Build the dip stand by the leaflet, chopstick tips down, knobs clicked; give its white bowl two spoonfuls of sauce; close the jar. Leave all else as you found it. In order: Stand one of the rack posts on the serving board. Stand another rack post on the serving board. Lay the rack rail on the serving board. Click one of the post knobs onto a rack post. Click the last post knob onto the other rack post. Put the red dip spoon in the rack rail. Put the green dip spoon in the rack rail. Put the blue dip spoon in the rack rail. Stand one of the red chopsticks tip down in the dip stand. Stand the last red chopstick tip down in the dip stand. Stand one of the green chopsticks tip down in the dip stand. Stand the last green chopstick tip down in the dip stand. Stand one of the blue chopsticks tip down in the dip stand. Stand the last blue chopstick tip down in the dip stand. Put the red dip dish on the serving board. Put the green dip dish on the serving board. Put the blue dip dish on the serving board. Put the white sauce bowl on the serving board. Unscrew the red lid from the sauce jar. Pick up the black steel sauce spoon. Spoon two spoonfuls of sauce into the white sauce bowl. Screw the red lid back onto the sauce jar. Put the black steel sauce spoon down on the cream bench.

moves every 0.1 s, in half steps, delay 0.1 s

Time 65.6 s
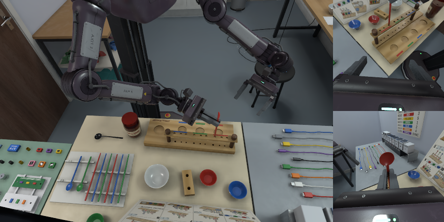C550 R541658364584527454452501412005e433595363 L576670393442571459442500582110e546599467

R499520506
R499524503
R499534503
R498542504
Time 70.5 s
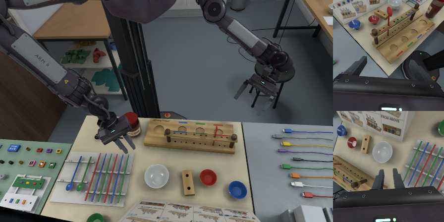C550 R453666344534591474409524465022e406532357 L576670393442571459442500582110e546599467

R403500480530518516500
R402502479530518516500
R404504478530518516500
R405510479528518517500
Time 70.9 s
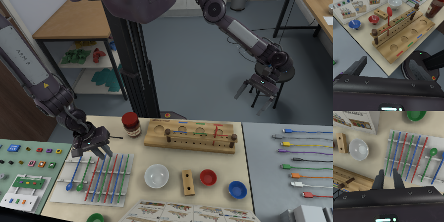C550 R432667339520598492403519483022e405525359 L576670393442571459442500582110e546599467

R405526479527518516500
R407542483529518514500
R411558482526516514500
R421568483523514513500
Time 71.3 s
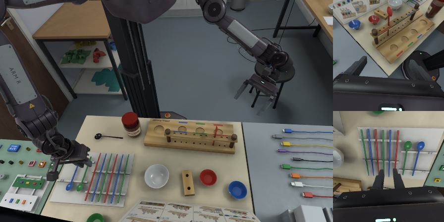C550 R411674334509599512400509500022e406532357 L576670393442571459442500582110e546599467

R434570491519512511500
R449566495514510510500
R471554503507506507500
R491536508
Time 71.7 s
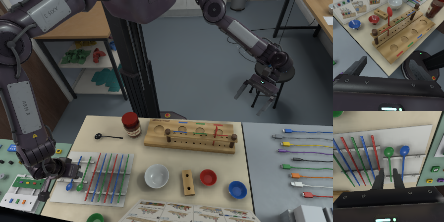C550 R398690331503597525400501509022e408553354 L575670393442571459442500582110e546599467

R498516508
hold
hold
hold
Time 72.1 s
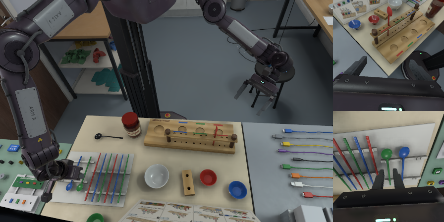C550 R397693332503597525400500510022e409558355 L576670393442571459442500582110e546599467

R501514504502500499500
R501530509
R502538513
R502538513
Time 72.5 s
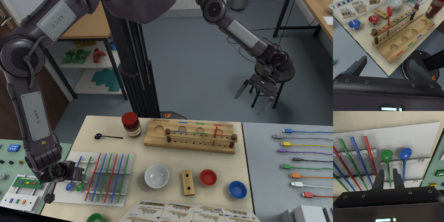C550 R397698333503597526400501510022e410562355 L576670393442571459442500582110e546599467

R501532512
R501520509
R499508506
hold
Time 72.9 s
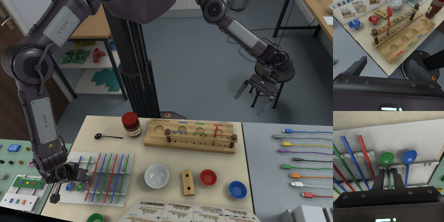C550 R398704335503597526400501510022e411570356 L576670393442571459442500582110e546599467

hold
R499498503500498500478
hold
hold
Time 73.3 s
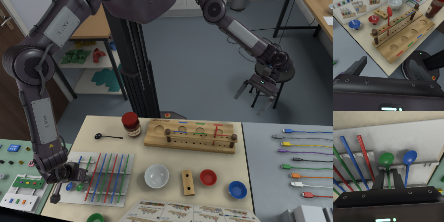C550 R398704335503597526400501509022e411570357 L576670393442571459442500582110e546599467

hold
hold
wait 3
R501476504
R506456501497500499500
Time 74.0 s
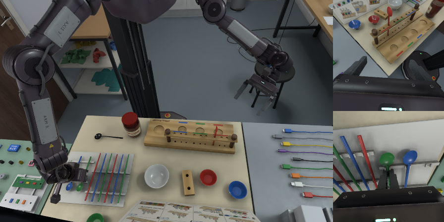C550 R398704335503597526400501509005e411570356 L576670393442571459442500582110e546599467

R530446495487496499500
R560446489477492494500
R578444484470490491500
R586446481466490492500
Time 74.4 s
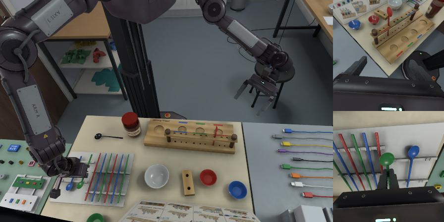C550 R404694333504599517400503505005e408555354 L575670393442571459442500582110e546599467

R590448484466490492500
R589450486466490492500
R591452492465488490500
R591454500465488490500
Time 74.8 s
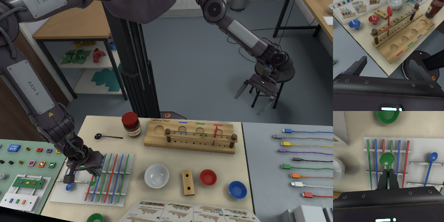C550 R424683329509599491400509496005e407540355 L576670393442571459442500582110e546599467

R594456507466490492500
R593456513464490493500
R593460520464488493500
R595462524465488490500
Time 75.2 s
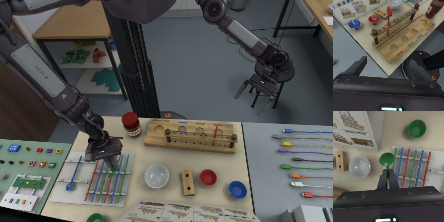C550 R445673330517593467402512485005e407536355 L576670393442571459442500582110e546599467

R597464527465488490500
R596464530463488491500
R595464535463488491500
R596464540463488491500
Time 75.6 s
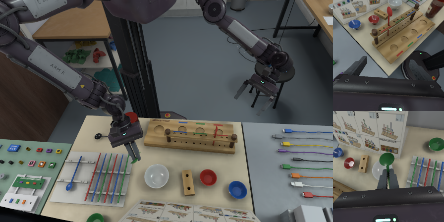C550 R466665335527579445405513472005e407544354 L576670393442571459442500582110e545599467

R596468547463490491500
R591472550466490492500e538652525
R578478549470492494500e543636532
R570482545472492494500e532620548
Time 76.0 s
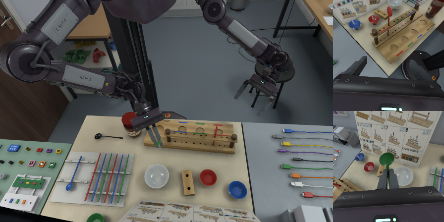C550 R487658344536561430408510461005e412571357 L575670393442571459442500582110e545599467

R567484547474492493500e505614580
R573482555474492493500e492616618
R577480562470492494500e505608631
R582478566467490493500e526592622
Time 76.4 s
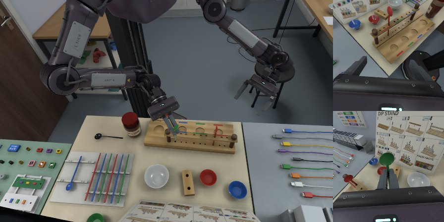C550 R503655354543546422411507454005e414597374 L576670393442571459442500582110e546599467

R583482563468490492500e536570608
R556504542479492494500e527542580
R526522521e511520553
R507526507497498499500e503510529
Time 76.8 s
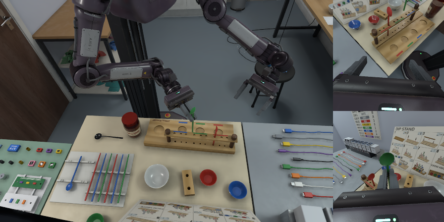C550 R518653366549527417414500449005e420612398 L576670393442571459442500582110e546598467

R499518503e501504519
R498508501
R499502503
hold
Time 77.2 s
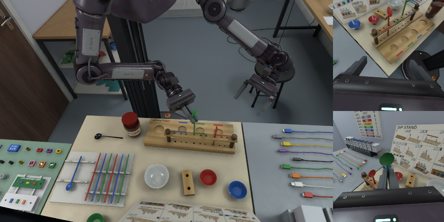C550 R519657367550526417414500448005e420613403 L575670393442571459442500582110e546598467

hold
R499500503
R500502500502500499500e498502511
R500508500e495502518
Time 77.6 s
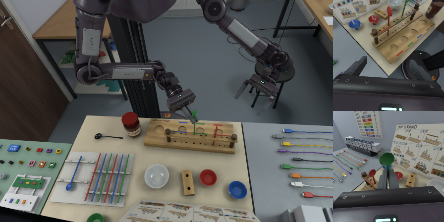C550 R519657367550526417414500448005e420613403 L576670393442571459442500582110e546598467

R499514503e499502517
R499518503e502504518
R499524503e503506519
R498534501e507506524
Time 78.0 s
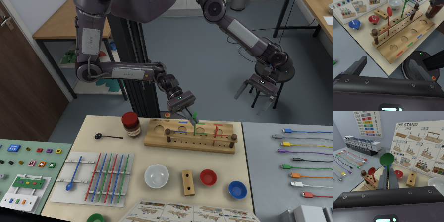C550 R520660367550526417414501448005e420614407 L576670393442571459442500582110e546599467

R499542503
R499542503
R499538503
R499530503
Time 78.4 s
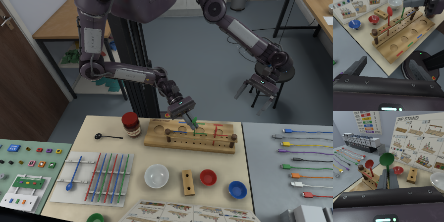C550 R520669367550526417414500448005e422615411 L576670393442571459442500582110e546599467

R499522503
R498510501
hold
hold
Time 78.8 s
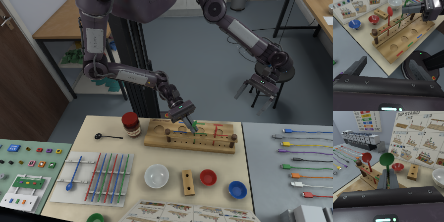C550 R520674367550526417414500448005e424616413 L576670393442571459442500582110e546599467

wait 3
R498500501
hold
R498498501
hold
hold
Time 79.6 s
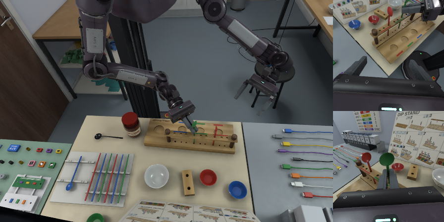C550 R519674367550527417414500448005e424616413 L576670393442571459442500582110e546599467

R497500502
R496502501
R496508501
R498512501
R499514503
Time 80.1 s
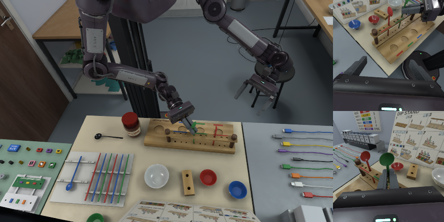C550 R519676366550526417414500448005e424616413 L576670393442571459442500582110e546599467

R499514503
R498512501
R498510501
R498508501
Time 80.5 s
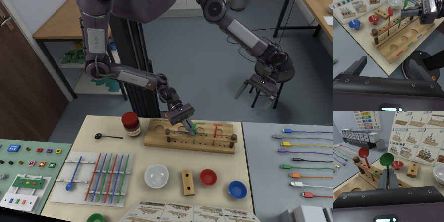C550 R519679366550526417414501448005e426617414 L576670393442571459442500582110e546599467

R499502503
hold
hold
hold
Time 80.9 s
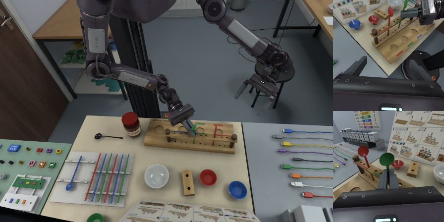C550 R519679367550526417414500448005e426617414 L576670393442571459442500582110e546599467

hold
R498498501500500500510
R498498501500500500508
hold
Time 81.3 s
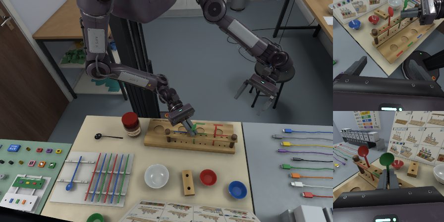C550 R519679366550527417414500448005e426617414 L576670393442571459442500582110e546599467

hold
hold
hold
hold
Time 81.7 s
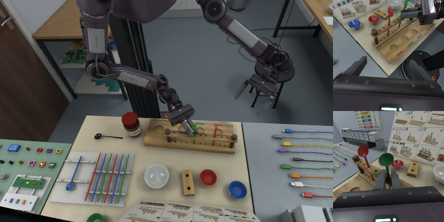C550 R519679366550527417414500448013e426617414 L576670393442571459442500582110e546599467

hold
hold
hold
R489494519
R476488533
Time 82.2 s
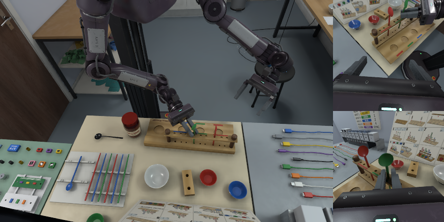C550 R519679366550527417414500448013e426617414 L576670393442571459442500582110e546599467

R460482527502508506500
R448478508504516514531
R441476491507520522500e470486534
R438476479509524525500e473486554
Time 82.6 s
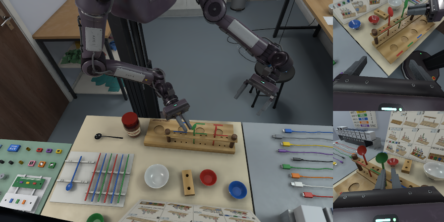C550 R511676371544531415412497453013e421615417 L576670393442571459442500582110e546599467

R434476477509526525500e486488562
R434476477508526526500e497488564
R434474477508526526500e508490567
R434474477508528526500e521492568
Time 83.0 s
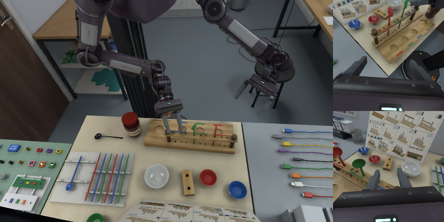C550 R497671366520543412407482470044e416612430 L576670393442571459442500582110e546598467

R431476476509528525500e530494567
R427476474509526525500e538494564
R419478472512526526500e536496551
R411480470515528523500e523504513
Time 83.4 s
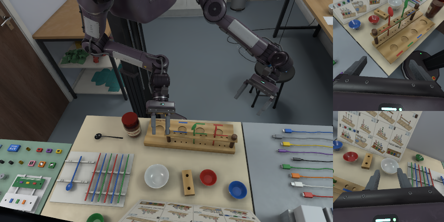C550 R482666360493551414407465487044e421610444 L576670393442571459442500582110e546599467

R403484466518528519500e516506499
R397488460520526516500e514506496
R392494461521524510500e510508493
R392498461522522507500e511510491
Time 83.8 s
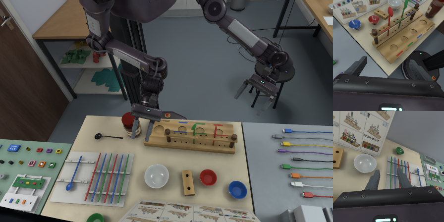C550 R461662352468559426412452499044e424610446 L576670393442571459442500582110e546598467

R395502461522520504500e515510490
R396506463523520502500e520512487
R399512464524518496500e509514475
R400516465524516493500
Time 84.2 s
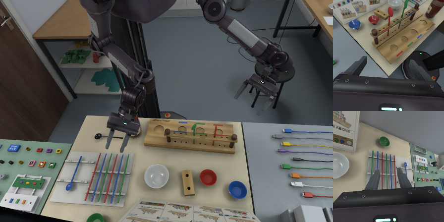C550 R438663343456569443414448504044e426612444 L575670393442571459442500582110e546599467

R402520464527516490500
R406526464528514484500
R416530467527512480500
R423532474526512478500
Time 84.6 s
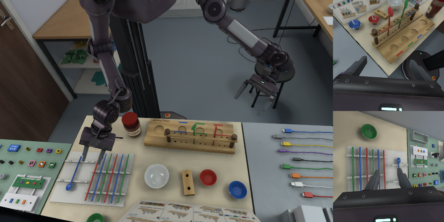C550 R417668334456582464411455504044e426614437 L575670393442571459442500582110e546599467

R433532479526510473500
R442534481524508472500
R445536482523508473500
R443534483523510473500
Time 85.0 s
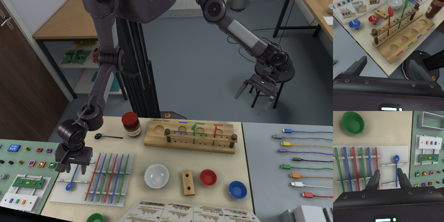C550 R402676329472595485404472503044e439620423 L576670393442571459442500582110e546599467

R443532483523510473500
R445532482523508473500
R454536485521506477500
R466538492515504483500
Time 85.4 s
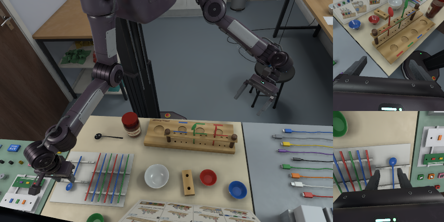C550 R390684324492600504401492507044e437618400 L575670393442571459442500582110e546599467

R483536499508504490500
R494528506502502496500
R499516506
hold
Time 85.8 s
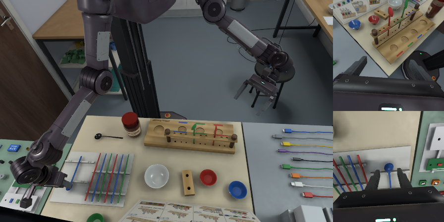C550 R385693323502599512400501509044e432613389 L575670393442571459442500582110e546599467

hold
hold
R501514504
R500530507
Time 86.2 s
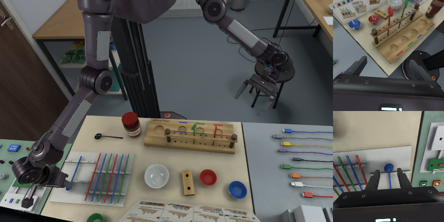C550 R385693323502599512400501509044e432613388 L576670393442571459442500582110e546599467

R501538509
R501536509
R501530509
R499520506
